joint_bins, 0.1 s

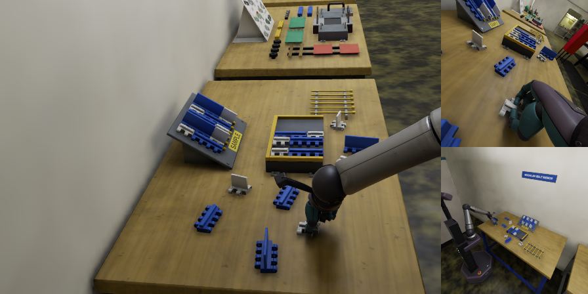R joints -54 35 -51 107 -16 49 118, 506 -15 8, 21 -2 -98, -9 -100 0, 0, tips 18 36 106, 19 58 108, 6 43 68, -10 40 61, -21 40 55. Torso joints 531. Base. Camera 471 1023 766, 20 -87 -45, -98 -18 -8

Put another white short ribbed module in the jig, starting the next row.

127 126 127 127 127 130 127 1 128 127 129 128 128 128 128 128 127 128 128 128 128 128 127 128 128 128 128
